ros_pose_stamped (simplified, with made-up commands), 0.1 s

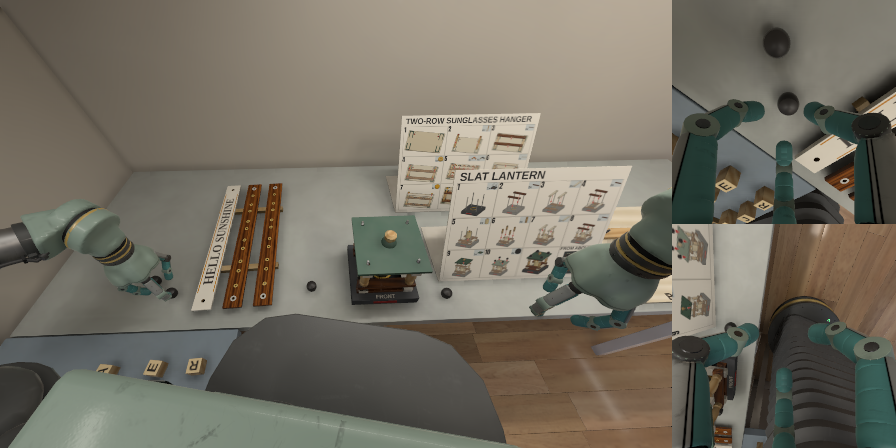R 319 -350 1000, -1 0 -100, -99 13 1, 53, tips 0 -35 147, 30 17 147, -30 17 147. L 301 478 859, 0 0 -100, 100 -5 0, 44, tips 0 30 147, 26 -15 147, -26 -15 146. Base. Head 8 50. Camera 99 11 1426, 63 9 -77, 14 -99 0
right_pose: {position: {x: 0.3188, y: -0.3505, z: 0.9996}, orientation: {x: 0.661, y: -0.750, z: -0.002, w: 0.004}}
right_gripper: {position: 0.0534}
right_thumb: {thumb_x: 0.0000, thumb_y: -0.0352, thumb_z: 0.1465}
right_index: {index_x: 0.0297, index_y: 0.0173, index_z: 0.1465}
right_middle: {middle_x: -0.0297, middle_y: 0.0174, middle_z: 0.1467}
left_pose: {position: {x: 0.3014, y: 0.4776, z: 0.8586}, orientation: {x: -0.725, y: -0.689, z: 0.002, w: 0.001}}
left_gripper: {position: 0.0436}
left_thumb: {thumb_x: 0.0000, thumb_y: 0.0299, thumb_z: 0.1466}
left_index: {index_x: 0.0260, index_y: -0.0146, index_z: 0.1469}
left_middle: {middle_x: -0.0258, middle_y: -0.0147, middle_z: 0.1463}
base: {forward: 0.0000, left: 0.0000, turn_left: 0.000}
head: {pan: 0.142, tilt: 0.880}

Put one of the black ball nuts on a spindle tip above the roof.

right_pose: {position: {x: 0.3189, y: -0.3504, z: 0.9995}, orientation: {x: 0.661, y: -0.750, z: -0.001, w: 0.003}}
right_thumb: {thumb_x: 0.0000, thumb_y: -0.0355, thumb_z: 0.1462}
right_index: {index_x: 0.0297, index_y: 0.0176, index_z: 0.1466}
right_middle: {middle_x: -0.0300, middle_y: 0.0177, middle_z: 0.1468}
left_pose: {position: {x: 0.3064, y: 0.4764, z: 0.8414}, orientation: {x: -0.728, y: -0.686, z: 0.002, w: 0.001}}
left_gripper: {position: 0.0440}
left_thumb: {thumb_x: 0.0000, thumb_y: 0.0301, thumb_z: 0.1470}
left_index: {index_x: 0.0266, index_y: -0.0148, index_z: 0.1469}
left_middle: {middle_x: -0.0254, middle_y: -0.0149, middle_z: 0.1463}
base: {forward: 0.0000, left: -0.0001, turn_left: 0.000}
